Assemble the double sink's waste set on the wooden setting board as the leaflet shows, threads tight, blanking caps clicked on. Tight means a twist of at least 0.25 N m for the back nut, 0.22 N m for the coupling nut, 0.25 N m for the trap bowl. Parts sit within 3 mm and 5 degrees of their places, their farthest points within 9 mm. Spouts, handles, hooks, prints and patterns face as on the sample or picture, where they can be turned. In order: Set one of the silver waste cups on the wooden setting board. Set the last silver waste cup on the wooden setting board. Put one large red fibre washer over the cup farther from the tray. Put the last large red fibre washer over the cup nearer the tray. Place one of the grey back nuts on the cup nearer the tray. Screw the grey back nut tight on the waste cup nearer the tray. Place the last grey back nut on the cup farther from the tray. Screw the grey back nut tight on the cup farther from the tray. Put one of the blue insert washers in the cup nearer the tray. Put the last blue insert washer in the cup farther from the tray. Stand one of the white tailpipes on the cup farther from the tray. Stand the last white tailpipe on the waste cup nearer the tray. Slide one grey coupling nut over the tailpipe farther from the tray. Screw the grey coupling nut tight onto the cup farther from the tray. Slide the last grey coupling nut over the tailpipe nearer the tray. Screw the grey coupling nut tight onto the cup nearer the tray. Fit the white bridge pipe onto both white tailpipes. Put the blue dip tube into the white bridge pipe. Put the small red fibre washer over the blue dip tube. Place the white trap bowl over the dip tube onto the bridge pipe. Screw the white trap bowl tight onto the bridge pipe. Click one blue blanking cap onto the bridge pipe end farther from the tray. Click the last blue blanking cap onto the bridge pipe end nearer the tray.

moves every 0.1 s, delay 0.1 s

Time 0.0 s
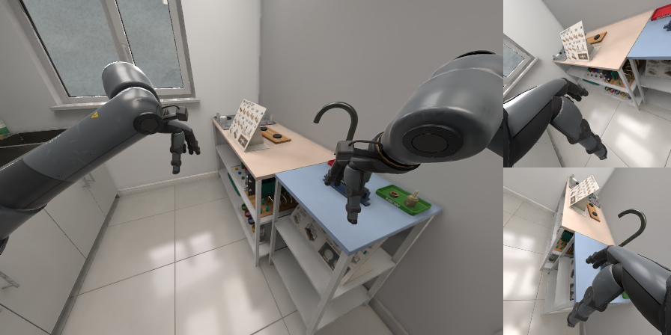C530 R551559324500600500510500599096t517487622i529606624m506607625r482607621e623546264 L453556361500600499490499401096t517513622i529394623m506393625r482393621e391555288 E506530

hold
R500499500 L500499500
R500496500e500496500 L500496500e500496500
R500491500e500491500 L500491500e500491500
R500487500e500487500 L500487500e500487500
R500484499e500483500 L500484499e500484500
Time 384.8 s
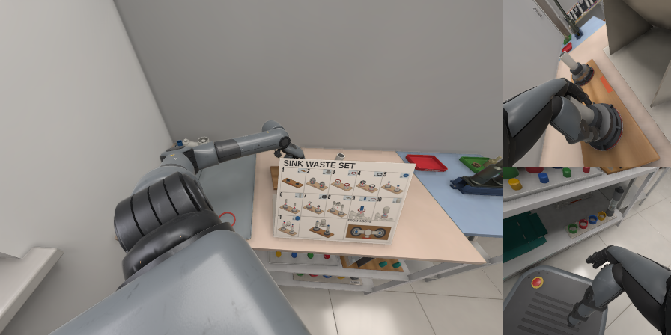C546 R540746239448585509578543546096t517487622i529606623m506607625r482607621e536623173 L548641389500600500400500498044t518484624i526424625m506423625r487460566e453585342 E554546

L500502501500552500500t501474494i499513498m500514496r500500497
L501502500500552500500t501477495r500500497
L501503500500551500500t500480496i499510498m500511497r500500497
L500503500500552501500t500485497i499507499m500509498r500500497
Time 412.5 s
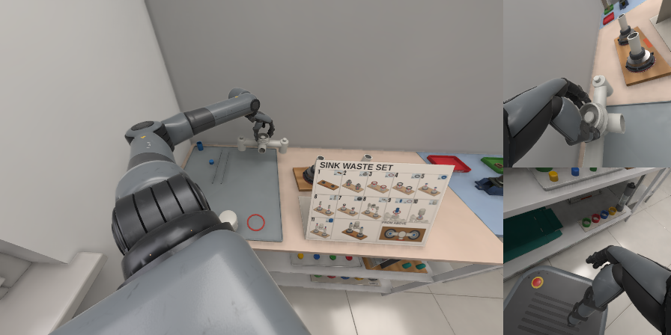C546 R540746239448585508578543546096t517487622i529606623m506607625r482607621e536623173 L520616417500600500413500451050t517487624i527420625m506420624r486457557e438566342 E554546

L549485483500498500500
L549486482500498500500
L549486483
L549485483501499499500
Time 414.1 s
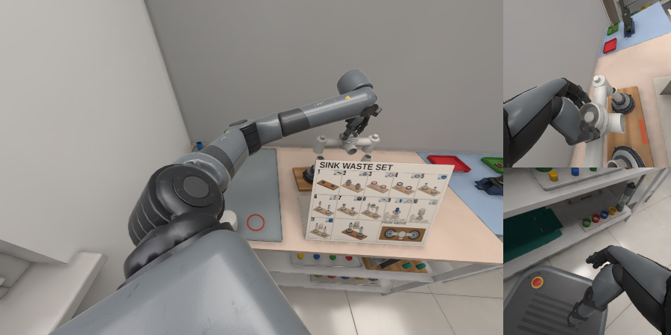C546 R539746239448585508578543546096t517487622i529606623m506607625r482607621e535623173 L602595390500600500418500443050t517487624i527420625m506420624r486457557e499570348 E554546

L504511499
L500506500
L499502500
L500501499
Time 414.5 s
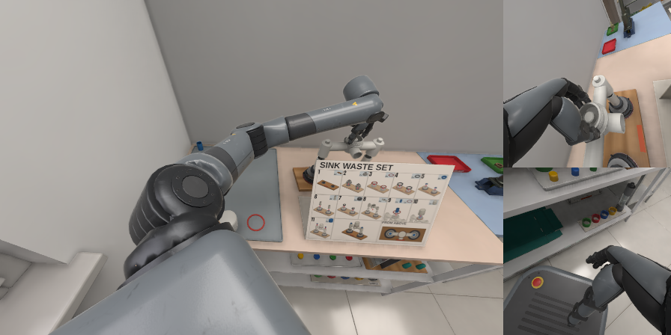C546 R540746239448585508578543546096t517487622i529606623m506607625r482607621e536623173 L604599389500600500418500443050t517487624i527420625m506420624r486457557e500571347 E554546

L500500499
hold
hold
hold
hold
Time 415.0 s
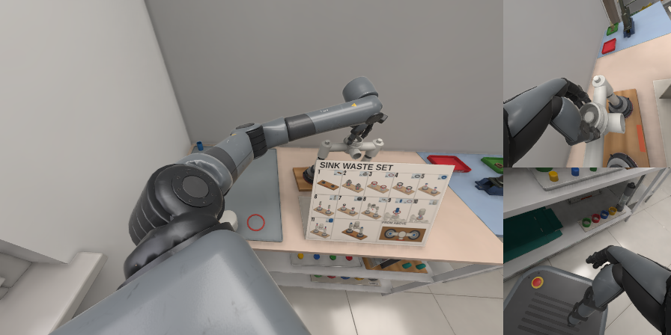C546 R540746239448585508578543546096t517487622i529606623m506607625r482607621e536623173 L604599389500600500418500443050t517487624i527420625m506420624r486457557e500571347 E554546

L500500500500499501500
L502503500499499503500
L503504500499499504500
L502504500
L501502500
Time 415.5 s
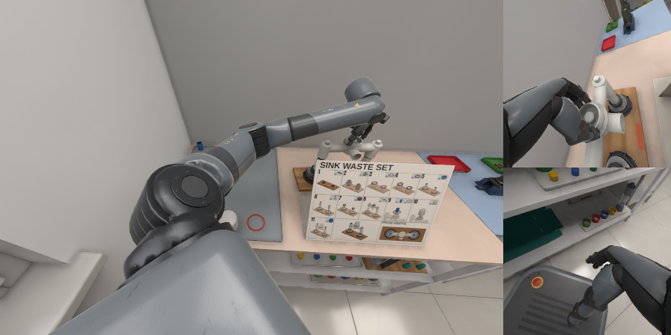C546 R540746239448585508578543546096t517487622i529606623m506607625r482607621e536623173 L604601389496600499419496441050t517487624i527420625m506420624r486457557e503571347 E554546

L500503500
L500503500
L499504499
hold
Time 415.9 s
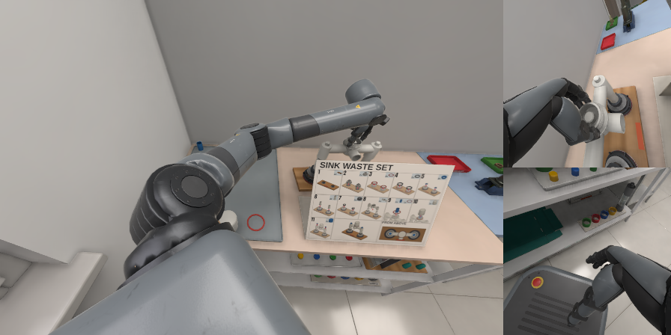C546 R540746239448585508578543546096t517487622i529606623m506607625r482607621e536623173 L605602389496600499419496441050t517487624i527420625m506420624r486457557e503571346 E554546

L498501500
L499502500
L499504500500500499500
L498505499500500498500
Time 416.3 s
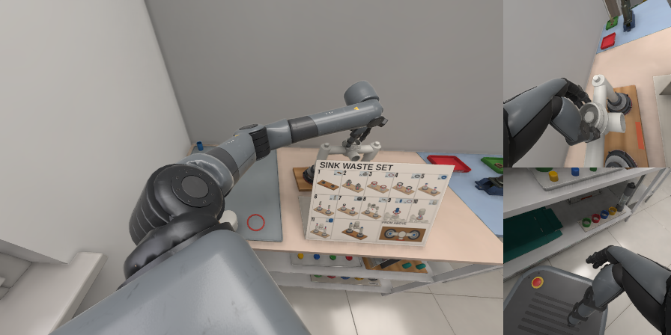C546 R540746239448585508578543546096t517487622i529606623m506607625r482607621e536623173 L604603389497600499419497441050t517487624i527420625m506420624r486457557e502572347 E554546

L498507499500500498500
L499509500
L500509501
L500508500
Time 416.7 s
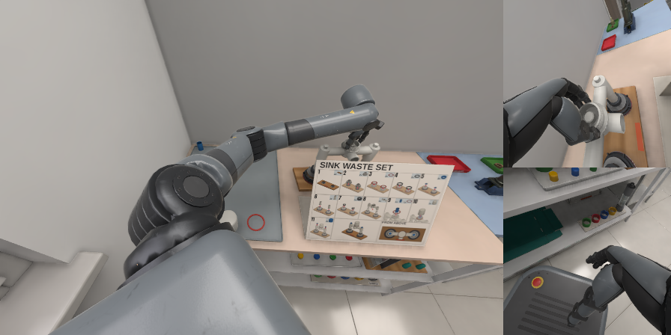C546 R540746239448585508578543546096t517487622i529606623m506607625r482607621e536623173 L604606389499600500419499441050t517487624i527420625m506420624r486457557e500574347 E554546

L500507500
L500506500
L500506500
L500507500
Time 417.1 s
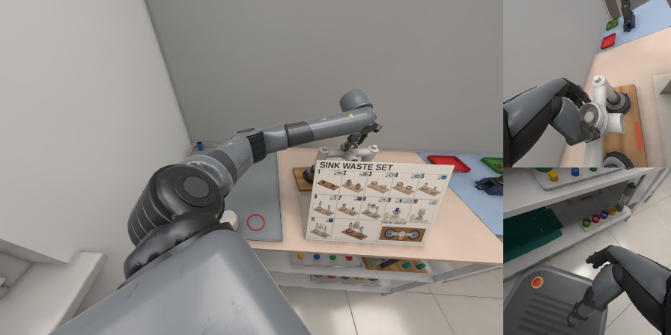C546 R540746239448585508578543546096t517487622i529606623m506607625r482607621e536623173 L604608389499600500419499441050t517487624i527420625m506420624r486457557e500575346 E554546

L500507500
L500507500
L500509500
hold
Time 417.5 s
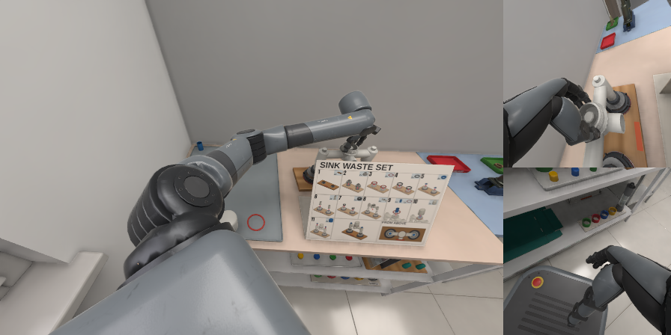C546 R540746240448585509578543546096t517487622i529606623m506607625r482607621e536623173 L604609389500600500419500441050t517487624i527420625m506420624r486457557e500576347 E554546

hold
L500504500t503467492i499517497m500517496
L500500500500500500500t501490499i500505499m500505499
L500500500t500501500i500499500m500499500
L499499499t500501500e497497502
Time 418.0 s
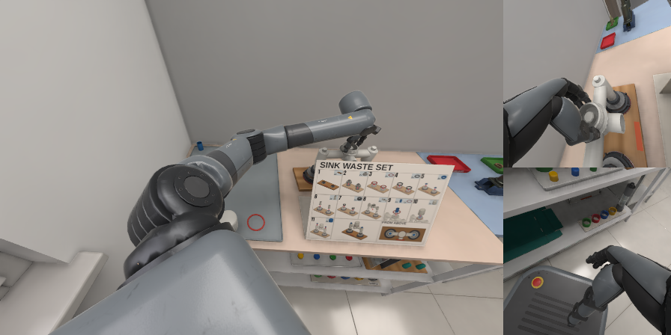C546 R540746239448585508578543546096t517487622i529606623m506607625r482607621e536623173 L604609389499600500419500441052t517488624i527420625m506419624r486457557e500575346 E554546

L499495500t500501500i500498500m500498500
L500491501499500500500t500501500i500498500m500498500
L500485501t500506499i501494500m500494500r500501502
L500483500t501511499i501489500m500489500r500501505
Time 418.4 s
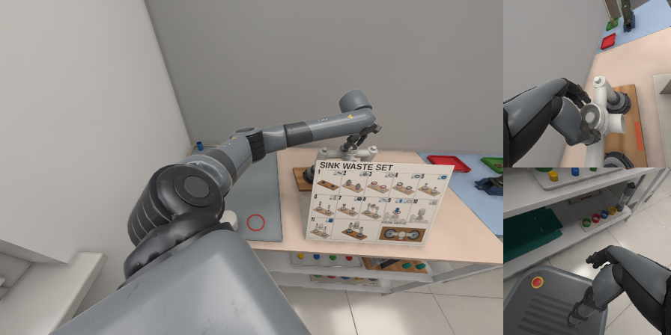C546 R540746239448585508578543546096t517487622i529606623m506607625r482607621e536623173 L604607389499600499419499441057t516490624i527417625m506416625r486457557e500573347 E554546

L500488500t500510500i501489500m500489500r500502506
Lt500505500i500495500m500495500r500502506
Li500501500m500501500r500501505
Lt500499500i500502500m500502500r500500504
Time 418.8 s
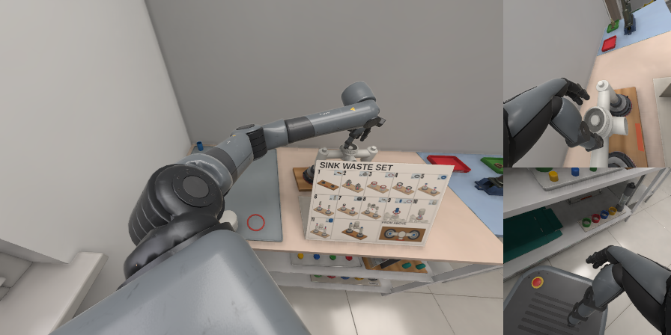C546 R540746239448585508578543546096t517487622i529606623m506607625r482607621e536623173 L604603389499600499419499441077t517500623i528406625m506406625r487460563e500572347 E554546

hold
L500500499
hold
L501499499e504506497
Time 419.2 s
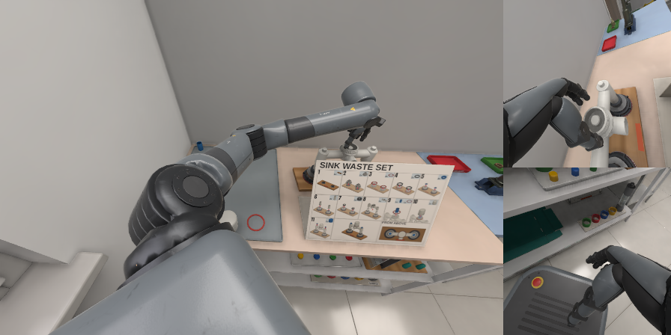C546 R540746239448585508578543546096t517487622i529606623m506607625r482607621e536623173 L604603389499600499419499441075t517499623i528408625m506407625r487460566e500572347 E554546

L502498499e509513492
L501500500e511518489
L499502501e508516490
L498502501e504509494
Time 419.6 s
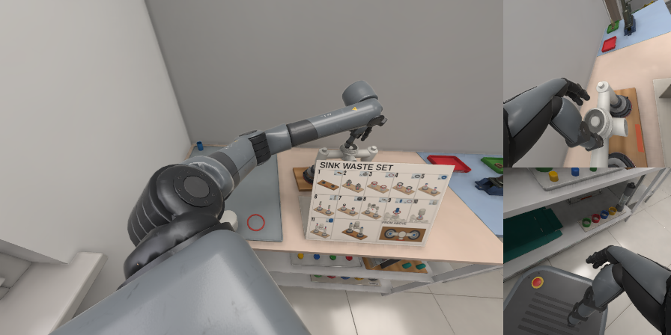C546 R540746239448585508578543546096t517487622i529606623m506607625r482607621e536623173 L604602389500600499419499441075t517499623i528408625m506407625r487460567e504578344 E554546

hold
hold
hold
L494490501500499500500t500497500i500501500m500501500
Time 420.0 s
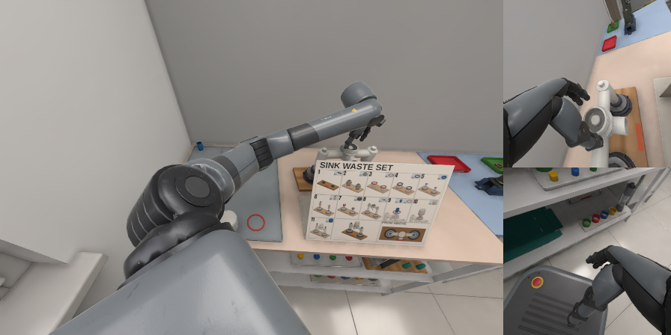C546 R540746239448585508578543546096t517487622i529606623m506607625r482607621e536623173 L604603389499600499419499441075t517499623i528408625m506407625r487460567e504579343 E554546

L485482502500497500500t500492500i499506500m500507500
L468489506500492500500t500486500i499512500m500512500
L453502508500489500500i499512500m500512500
L446509510500487500500t500495500i500504500m500505500
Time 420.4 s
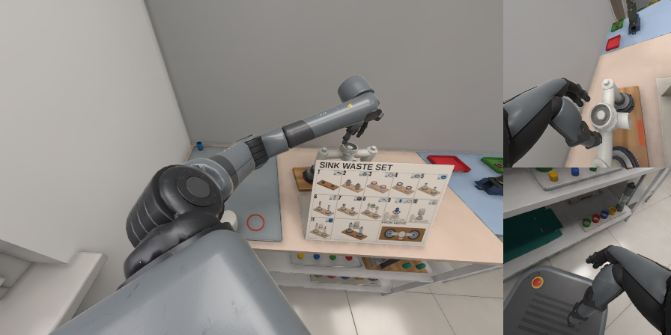C546 R539746239448585509578543546096t517487622i529606623m506607625r482607621e536623173 L594599391500600499424499435057t517489623i527416625m506416625r487460567e493582345 E554546

L447511510500487501500t500497500i500504500m500504500
L447512510500487501500t500492500i500504500m500504499r500500499
L447511509499487501500t500499500i500502500m500502500r500500501
L446511510499487500500t500495500i500504500m500504500r500500499
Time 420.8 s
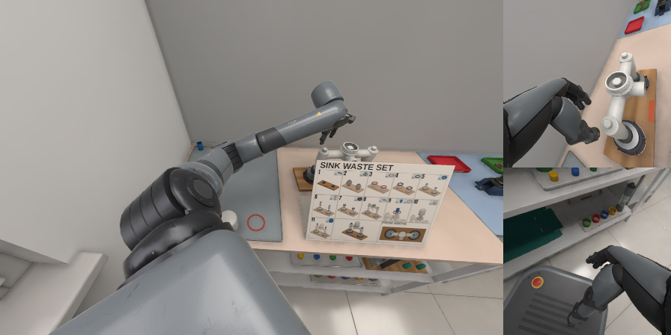C546 R540746239448585508578543546096t517487622i529606623m506607625r482607621e536623173 L571603395500600500438499421044t517482623i526422625m506422624r487460566e475588345 E554546

L447511510500487500500t500502500i500500499m500500501r500500501
L447512510500487501500t500502500i500499500
L447511510500487501500i500498500m500498500e461503490
L447511510500487501500e462502488
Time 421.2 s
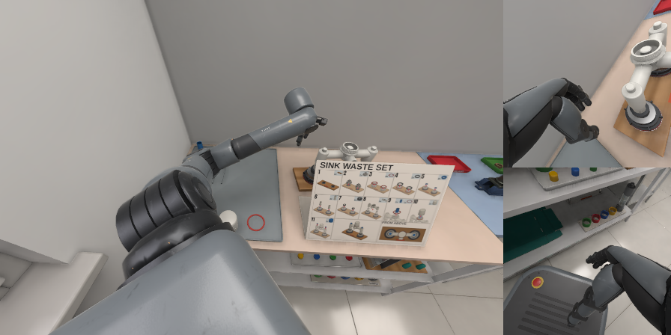C546 R540746239448585508578543546096t517487622i529606623m506607625r482607621e536623173 L548608399500600499455499411044t517483623i526422625m506423625r487460567e457591340 E554546

L447511510500487500500e466503485
L447511512500486500500e469503484
L448511513500487501500
L449511514500487501500
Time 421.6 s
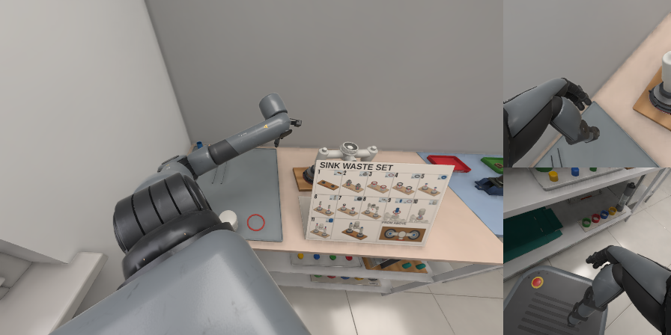C546 R540746239448585508578543546096t517487622i529606623m506607625r482607621e536623173 L525612404500600500473500404046t517484623i526422625m506422625r487460567e443592333 E554546

L448511516500487501500
L449511517500487500500
L450512518500487500500
L450511520500486501500
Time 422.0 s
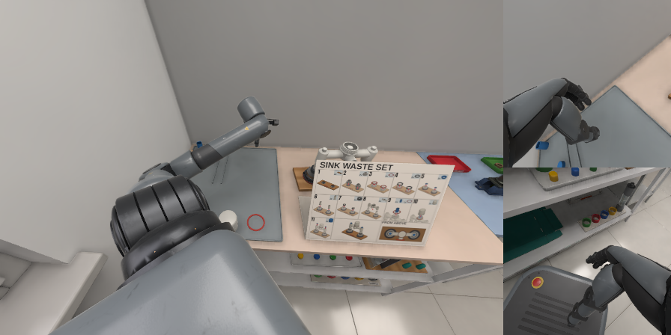C546 R540746239448585508578543546096t517487622i529606623m506607625r482607621e536623173 L502617410501600499492499400046t517484623i526422625m506422625r487460567e435593326 E554546

L450511522500486501500
L451511522500487500500e491497494
L452511523500487500500e492496496
L452510523500487501500
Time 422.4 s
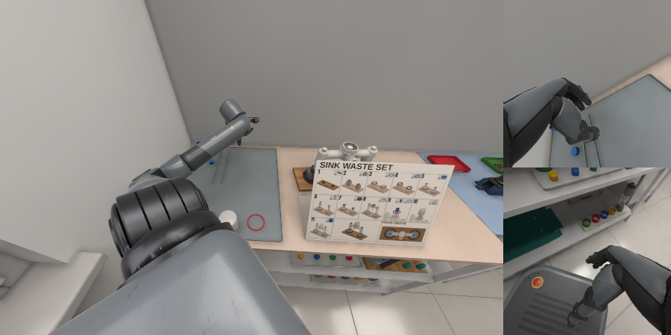C546 R540746239448585508578543546096t517487622i529606623m506607625r482607621e536623173 L480622420500600499513499401046t517484623i526422625m506422625r487460567e431593324 E554546

L452511523500487501500
L452511523501487500500
L452511523501487500500
L451510523501487500500
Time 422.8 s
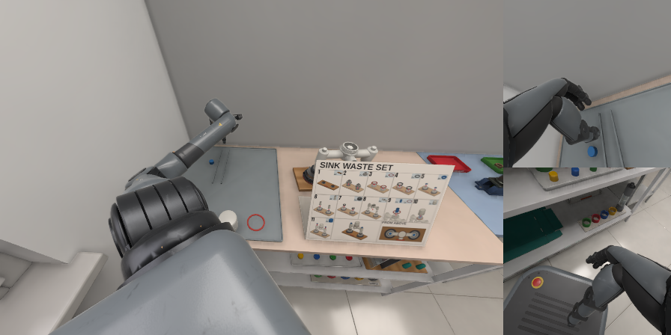C546 R540746239448585508578543546096t517487622i529606623m506607625r482607621e536623173 L459627430500600499532499405046t517484623i526422625m506422625r487460567e432592324 E554546

L452510524501487500500
L452510524501487501500e506490513
L454511523500487501500
L459512520500489500500
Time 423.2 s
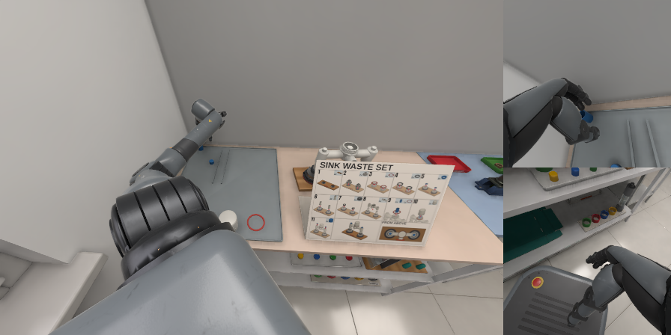C546 R540746239448585508578543546096t517487622i529606623m506607625r482607621e536623173 L438631440500600499550499413046t517484623i526422625m506422625r487460567e435588330 E554546

L467513517501491500500
L480515511501494501500
L491516505501496501500
L498512501
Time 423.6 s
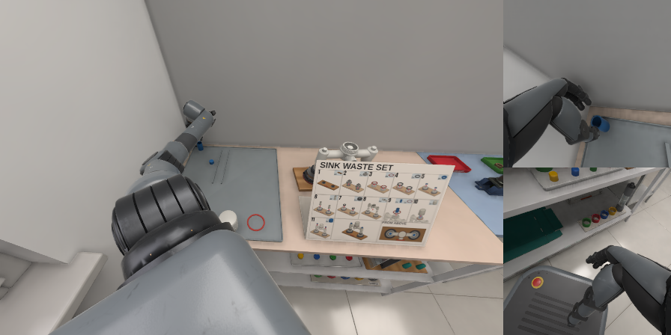C546 R540746239448585508578543546096t517487622i529606623m506607625r482607621e536623173 L426638445500600499560499420046t517484623i526422625m506422625r487460567e440586335 E554546

L501507500
hold
hold
L500500500
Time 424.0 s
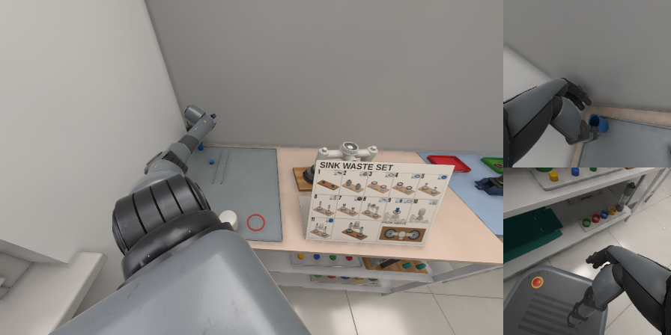C546 R540746239448585508578543546096t517487622i529606623m506607625r482607621e536623173 L425640446500600500560500420046t517484623i526422625m506422625r487460567e441587335 E554546

hold
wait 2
L499509499
L498517498
L499518498
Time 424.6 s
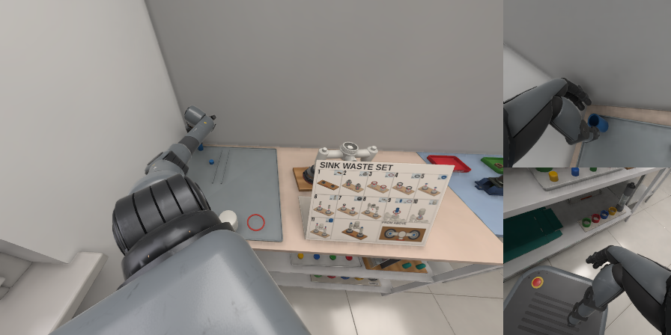C546 R540746239448585508578543546096t517487622i529606623m506607625r482607621e536623173 L425644445500600500560500420046t517484623i526422625m506422625r487460567e442588335 E554546

L500514499
L500509500
L500505500
hold
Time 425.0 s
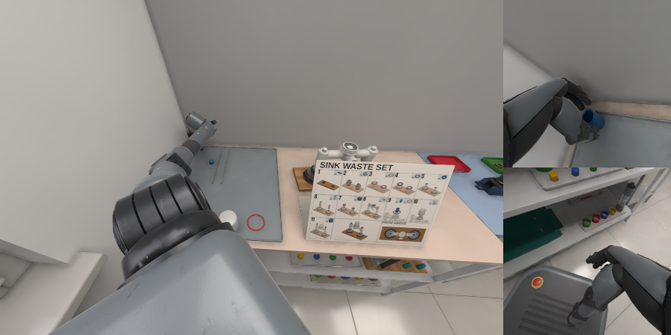C546 R540746239448585508578543546096t517487622i529606623m506607625r482607621e536623173 L425648445500600500560500420046t517484623i526422625m506422625r487460567e444589335 E554546

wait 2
Lt500494500i499505500m500506500
Lt500488500i499511500m500511500
Lt500488500i499512500m500512500
Lt500489500i499512500m500513500
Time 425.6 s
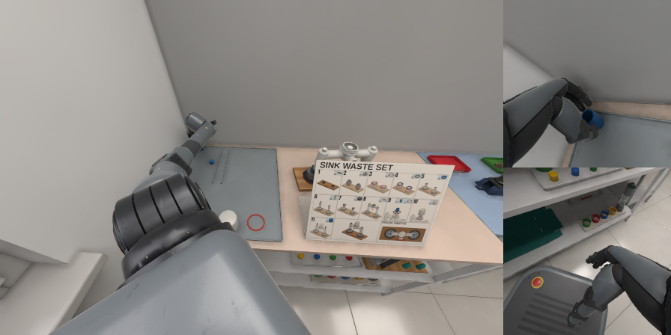C546 R540746239448585508578543546096t517487622i529606623m506607625r482607621e536623173 L425649445500600500560500420031t517477623i526429625m506429625r487460567e444589335 E554546

Lt500490500i499511500m500511500
Lt502486496i500507498m500507497r500500498
Lt504467486i499513494m500513492r500500497
Lt507455476i499519491m500519488
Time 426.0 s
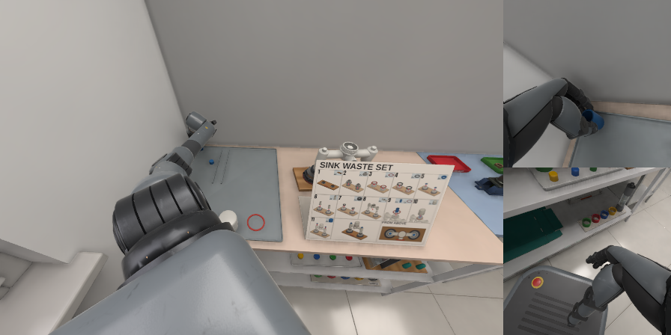C546 R540746239448585508578543546096t517487622i529606623m506607625r482607621e536623173 L425648445500600500560500420023t516475624i525435625m506435626r487460566e443589335 E554546

L500492500t505460480i499519492m500519490r500500497
L501478499t504466486i498520494m500520492r500500497
L510469496500503500500t504470488i498518494m500519492r500500497
L525468491500509500500r500500497
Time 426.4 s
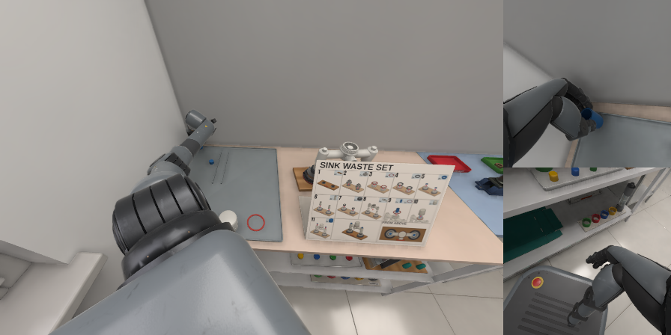C546 R540746239448585508578543546096t517487622i529606623m506607625r482607621e536623173 L426643445500600500560500420021t516471623i525434625m506433625r487459562e440588333 E554546

L539473487500513500500t505467486i498519493m500520491r500500497e481501487
L546480485500515500500t506463483i498521492m500522490
L549485484499515500500t506459480i498523491m500524488r500499497
L550487484499515500500t507458479i498524491m500525488
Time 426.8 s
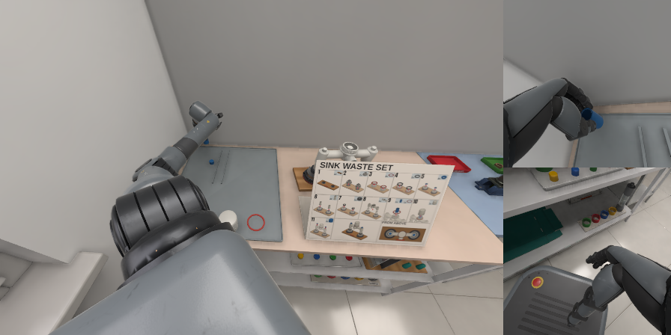C546 R540746239448585508578543546096t517487622i529606623m506607625r482607621e536623173 L443632440500600501544501410021t516471623i525435625m506434625r487459559e434590328 E554546

L550487485500515500500
L550487484500515499500r500499499
L550486484499515499500
L550486484499515500500
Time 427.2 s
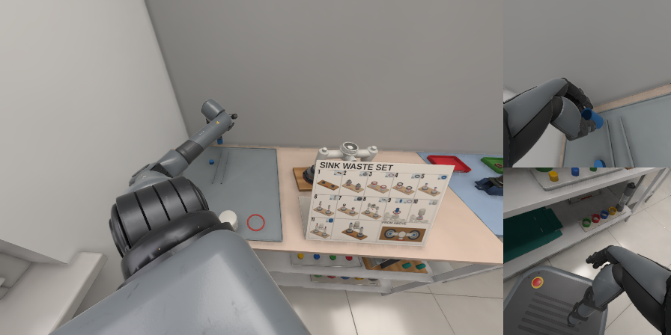C546 R540746239448585508578543546096t517487622i529606623m506607625r482607621e536623173 L464627433500600501523501403021t516472623i525435625m506434625r487458557e433591327 E554546

L550486484500515500500e502497504
L550487484500515500500t507459480i498522491m500523489r500499499
L549487484499515499500
L550486484499516499500t508457478i498523491m500524488
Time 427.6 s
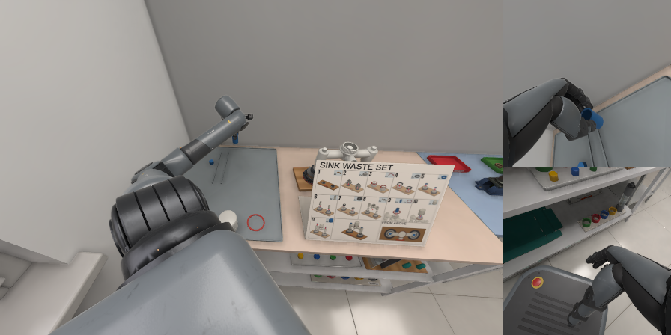C546 R540746239448585508578543546096t517487622i529606623m506607625r482607621e536623173 L486621426499600500500500400021t516472623i525435625m506434625r486457556e436591329 E554546

L549486484500515500500
L550486485500515500500t507459481i498522492m500523489
L550486484500515499500t506466485i499518493m500520491
L549486484500515499500t505469487i499517494m500518492
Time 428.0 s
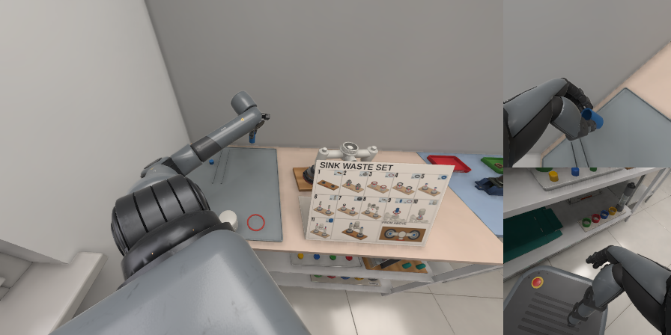C546 R540746239448585508578543546096t517487622i529606623m506607625r482607621e536623173 L508615419500600500477500403021t516472623i525435625m506434625r486457556e441590334 E554546

L548486484500515500500
L550486484500515500500
L550486484500515499500
L549486485500515499500t505466486m500519491
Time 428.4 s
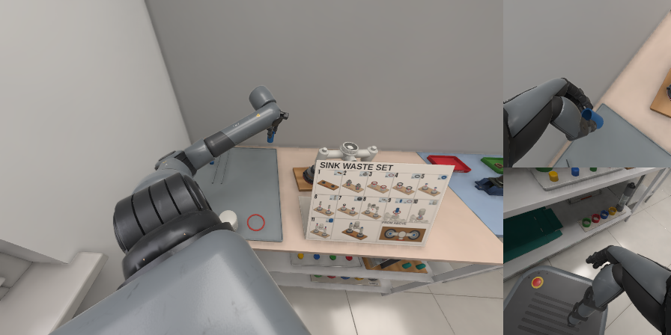C546 R540746239448585508578543546096t517487622i529606623m506607625r482607621e536623173 L529609413500600500456500410021t516472623i525435625m506434625r486457556e451588340 E554546

L549487485500515500500t506462483i498520492m500521490
L549487484500515500500t507459480i498522491m500523489
L549486484500515499500
L549486484500515499500
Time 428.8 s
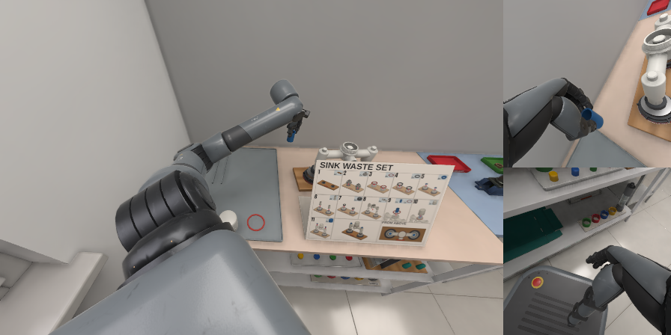C546 R540746239448585508578543546096t517487622i529606623m506607625r482607621e536623173 L551603406500600500437500422021t516472623i525435625m506434625r486457556e464585345 E554546

L549486484500515500500t506462483i498520493m500521490
L549486484500515500500t506463484
L550486484500515499500t505467487i499517494m500518492
L549487484500514499500t506464485i498519493m500520491
